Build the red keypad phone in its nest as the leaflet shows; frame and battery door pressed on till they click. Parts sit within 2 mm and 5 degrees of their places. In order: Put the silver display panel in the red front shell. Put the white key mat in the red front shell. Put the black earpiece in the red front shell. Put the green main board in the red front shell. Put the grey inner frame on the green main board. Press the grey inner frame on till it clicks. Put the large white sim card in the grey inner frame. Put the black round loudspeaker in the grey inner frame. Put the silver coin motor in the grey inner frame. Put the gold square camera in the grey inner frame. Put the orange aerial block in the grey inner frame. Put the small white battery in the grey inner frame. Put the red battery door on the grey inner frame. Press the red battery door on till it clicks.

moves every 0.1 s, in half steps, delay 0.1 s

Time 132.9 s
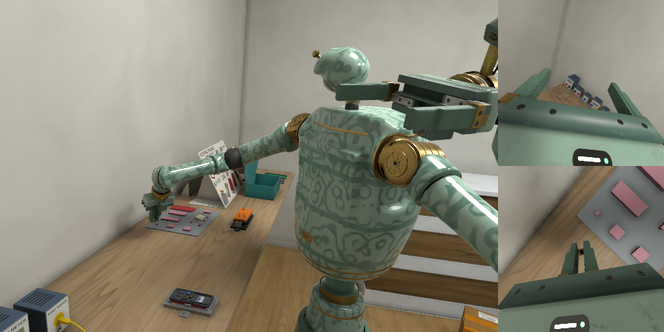C514 R417637551472591530574500568012e491576576 L533503343406507467466484593110e616565360

R545500403502484499500
R545500403500484500500
R543500404499484498500
R543500404499484498500
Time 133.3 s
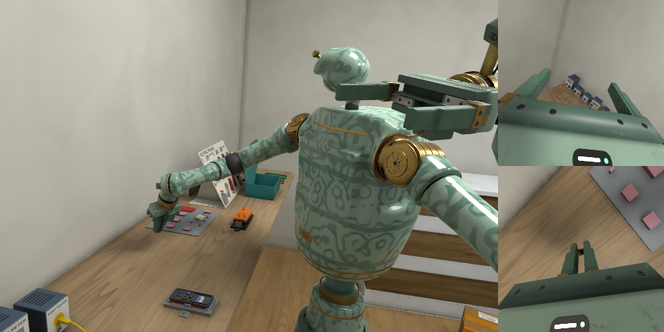C514 R427637530469591527565499576012e491580569 L533503343406507467466484593110e616565360

R543498404500484500500
R543500406500482500500
R543500406500482500500
R543500404500484500500
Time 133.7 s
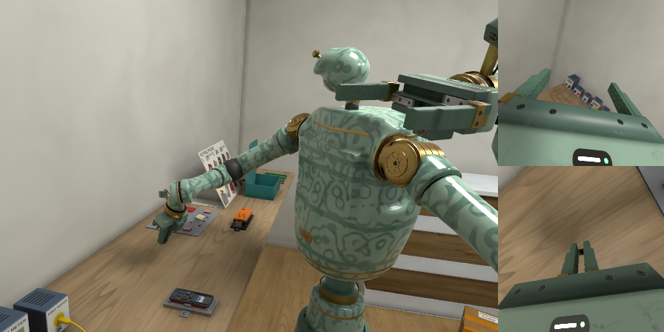C514 R436637509465591523554499584012e490584559 L533503343406507467466484593110e616565360

R543498404500484500500
R543498404500484500500
R543500406500484500500
R543500406500484500500
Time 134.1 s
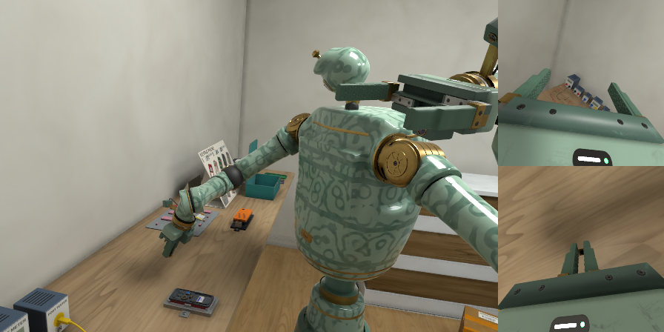C514 R445637487463591519543499590012e490587544 L533503343406507467466484593110e616565360

R543500406500484500500
R543498404500484500500
R543500406500484500500
R542502410500484500500
